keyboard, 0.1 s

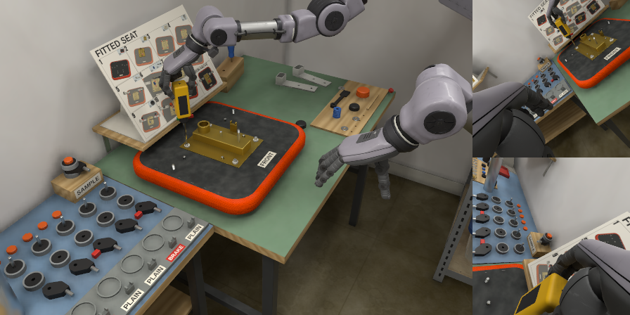R -184 640 1124, -2 100 2, -97 -1 -23, 36, tips 11 20 124, 22 69 125, 5 71 125, -12 43 56, -28 40 50. L 210 568 631, -4 100 -8, 87 0 -49, 96, tips 15 12 123, 26 -105 124, 5 -106 125, -16 -106 122, -40 -102 103. Base. Camera 893, -2 62 79, 100 3 0

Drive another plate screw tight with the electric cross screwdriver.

R> r1 x15
